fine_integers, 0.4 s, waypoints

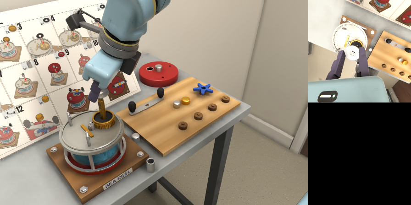R 536 311 174, 35 23 -91, 57 -82 1, 35. Camera 137 515 449, 62 -52 -59, -65 -76 -1
53587,31108,17397,-28199,-8808,-6226,3454

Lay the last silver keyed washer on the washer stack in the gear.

53681,31163,16697,-28091,-9044,-6203,0
